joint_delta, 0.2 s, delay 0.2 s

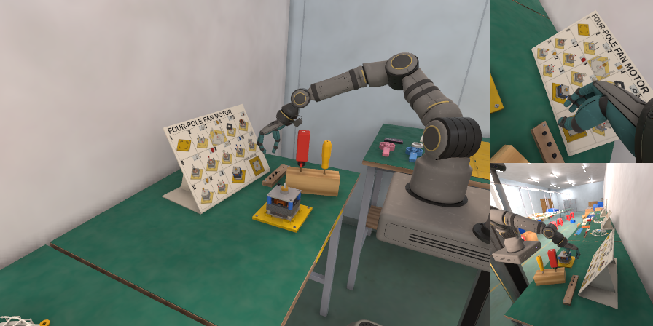R joints 55 56 60 88 -44 32 -12, 592 -66 152, -2 -2 -100, 92 38 -2, 20, tips 13 23 105, 20 55 105, 5 55 106. Torso joints 590. Base. Camera 139 938 577, 44 -80 -40, -87 -49 1

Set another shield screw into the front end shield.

R525719597209547728080499t500500500i500500500m500500500 B500500500
